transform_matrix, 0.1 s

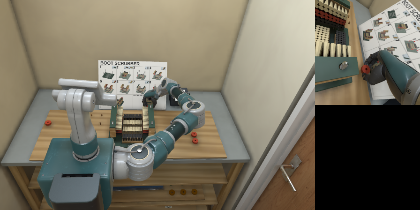R 662 -240 66, 0 0 -100, 57 82 0, 22, tips 15 29 124, 24 67 125, 6 65 125, -10 42 56, -22 42 51. Base. Camera -424 -153 996, 76 -9 -64, -6 -100 7
matrix: -0.824 0.567 -0.001 0.662 0.567 0.824 0.004 -0.240 0.003 0.003 -1.000 0.066; gripper: 0.022; thumb: 0.015 0.029 0.124; index: 0.024 0.067 0.125; middle: 0.006 0.065 0.125; ring: -0.010 0.042 0.056; little: -0.022 0.042 0.051
base: 0.000 0.000 0.000

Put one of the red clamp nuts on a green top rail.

matrix: -0.874 0.486 -0.002 0.671 0.486 0.874 0.005 -0.240 0.004 0.003 -1.000 0.093; gripper: 0.007; thumb: 0.017 0.049 0.117; index: 0.022 0.055 0.122; middle: 0.006 0.057 0.121; ring: -0.011 0.043 0.055; little: -0.021 0.041 0.051
